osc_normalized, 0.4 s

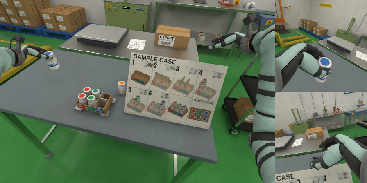R 535 -463 351, 66 48 -58, 59 -81 0, 45, tips 13 11 105, 17 68 105, 3 69 105. L 767 166 262, 39 -74 -54, -88 -47 0, 33, tips 13 -14 105, 18 -59 105, 3 -60 105. Base. Head -18 36. Camera 155 -28 570, 67 -25 -70, -31 -95 5

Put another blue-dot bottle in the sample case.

[0.001, -0.002, -0.001, 0.000, 0.000, 0.000, -0.12, 0.000, 0.000, 0.000, 0.000, 0.000, 0.000, 0.000, 0.000, 0.000, 0.000, 0.000, 0.000, 0.000, 0.000, 0.000, 0.56, 0.000, 0.000, 0.000, 0.000, 0.000, 0.000, 0.000, 0.000, 0.000, -0.101, -0.709, 0.164, 0.000, 0.000]
